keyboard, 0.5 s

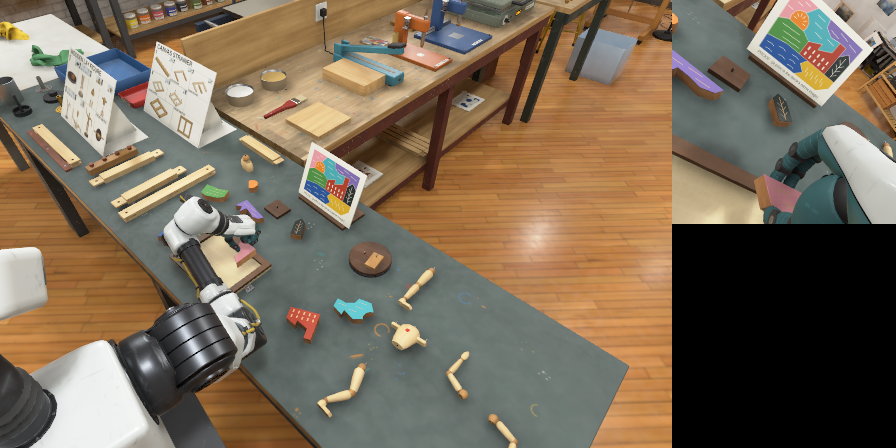R -260 907 825, 2 100 1, 76 -2 65, 20, tips 15 28 124, 24 62 126, 6 65 125, -10 43 56, -22 42 51. Base. Camera 1887, 0 71 71, 100 0 0

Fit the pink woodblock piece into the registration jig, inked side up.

> x15 B 21 1 -0.4
